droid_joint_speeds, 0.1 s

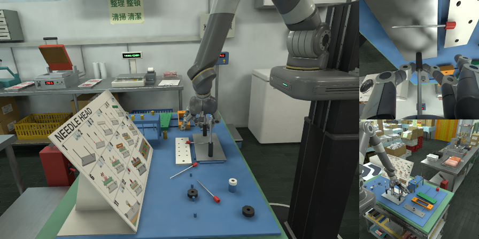R joints -31 42 -20 125 -34 34 44, 441 -33 78, -9 -46 -88, 97 -25 3, 12, tips 0 -19 176, 30 95 177, 0 17 178, -30 95 176. Torso joints 883. Base. Camera 541 902 458, 1 -94 -35, -100 0 -3

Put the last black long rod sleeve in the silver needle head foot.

[0.00, 0.00, 0.00, 0.00, 0.00, 0.00, 0.00, 0.90, 0.000, -0.013, 0.000, 0.000, 0.000, 0.000, 0.000, 0.013, 0.003, 0.000, 0.000, 0.000, 0.000, 0.000, 0.000, 0.00]
